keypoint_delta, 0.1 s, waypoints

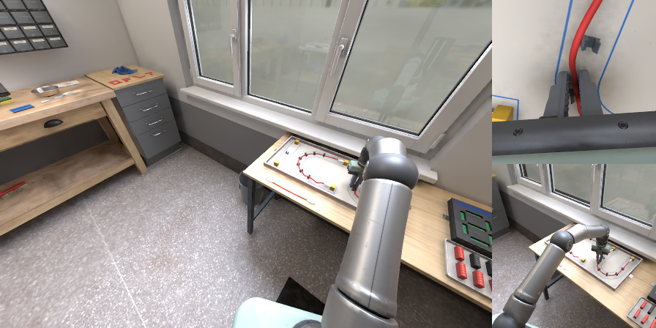R 515 635 551, -3 100 -7, 95 0 -32, 11. Base. Camera 657, 0 67 74, 100 0 0

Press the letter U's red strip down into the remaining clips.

R500500499496500502504500498 B500500500
